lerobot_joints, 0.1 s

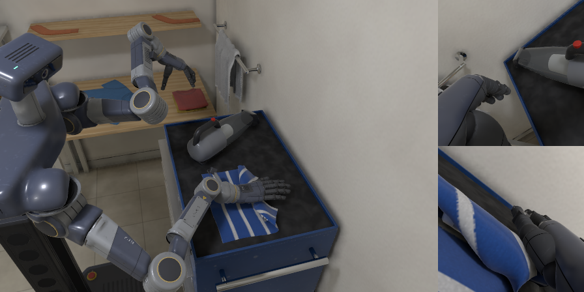R joints 32 66 -90 85 5 -55 75, 666 -107 930, 47 1 -88, 88 0 47, 29, tips 54 104 74, 27 144 97, 4 153 102, -18 145 97, -40 122 85. L joints -25 108 60 98 -76 -107 -70, 461 333 1178, 0 0 -100, -100 1 0, 96, tips 15 12 123, 21 -106 124, 4 -106 125, -13 -107 122, -28 -104 102. Torso joints 564. Base. Camera 324 -809 1826, 20 74 -64, 97 -25 0
{"right_j1.pos": 32.4, "right_j2.pos": 66.2, "right_j3.pos": -90.2, "right_j4.pos": 84.8, "right_j5.pos": 5.1, "right_j6.pos": -55.4, "right_j7.pos": 75.1, "right_grip.pos": 30, "right_thumb_x.pos": 54.0, "right_thumb_y.pos": 104.3, "right_thumb_z.pos": 73.8, "right_index_x.pos": 27.0, "right_index_y.pos": 143.9, "right_index_z.pos": 96.7, "right_middle_x.pos": 4.5, "right_middle_y.pos": 152.9, "right_middle_z.pos": 101.6, "right_ring_x.pos": -17.6, "right_ring_y.pos": 145.0, "right_ring_z.pos": 97.0, "right_little_x.pos": -39.7, "right_little_y.pos": 122.4, "right_little_z.pos": 85.1, "left_j1.pos": -24.8, "left_j2.pos": 107.9, "left_j3.pos": 60.4, "left_j4.pos": 98.4, "left_j5.pos": -75.7, "left_j6.pos": -106.5, "left_j7.pos": -70.3, "left_grip.pos": 100, "left_thumb_x.pos": 15.1, "left_thumb_y.pos": 12.0, "left_thumb_z.pos": 123.1, "left_index_x.pos": 21.1, "left_index_y.pos": -105.7, "left_index_z.pos": 124.2, "left_middle_x.pos": 4.0, "left_middle_y.pos": -106.2, "left_middle_z.pos": 125.3, "left_ring_x.pos": -12.5, "left_ring_y.pos": -106.9, "left_ring_z.pos": 121.5, "left_little_x.pos": -28.1, "left_little_y.pos": -104.4, "left_little_z.pos": 102.2, "t1.pos": 564.3, "forward.pos": 0.0, "left.pos": 0.0, "turn_left.pos": 0.0}

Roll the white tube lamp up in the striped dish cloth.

{"right_j1.pos": 36.3, "right_j2.pos": 63.9, "right_j3.pos": -93.3, "right_j4.pos": 92.2, "right_j5.pos": 1.6, "right_j6.pos": -59.6, "right_j7.pos": 76.7, "right_grip.pos": 31, "right_thumb_x.pos": 54.2, "right_thumb_y.pos": 104.0, "right_thumb_z.pos": 74.4, "right_index_x.pos": 26.8, "right_index_y.pos": 143.1, "right_index_z.pos": 97.5, "right_middle_x.pos": 4.5, "right_middle_y.pos": 153.4, "right_middle_z.pos": 101.2, "right_ring_x.pos": -17.6, "right_ring_y.pos": 145.0, "right_ring_z.pos": 97.0, "right_little_x.pos": -39.6, "right_little_y.pos": 122.5, "right_little_z.pos": 85.1, "left_j1.pos": -24.8, "left_j2.pos": 107.9, "left_j3.pos": 60.4, "left_j4.pos": 98.2, "left_j5.pos": -75.6, "left_j6.pos": -106.4, "left_j7.pos": -70.1, "left_grip.pos": 100, "left_thumb_x.pos": 15.0, "left_thumb_y.pos": 12.0, "left_thumb_z.pos": 123.1, "left_index_x.pos": 21.1, "left_index_y.pos": -105.7, "left_index_z.pos": 124.2, "left_middle_x.pos": 4.0, "left_middle_y.pos": -106.2, "left_middle_z.pos": 125.3, "left_ring_x.pos": -12.5, "left_ring_y.pos": -106.9, "left_ring_z.pos": 121.5, "left_little_x.pos": -28.1, "left_little_y.pos": -104.4, "left_little_z.pos": 102.2, "t1.pos": 564.3, "forward.pos": 0.0, "left.pos": 0.0, "turn_left.pos": 0.0}
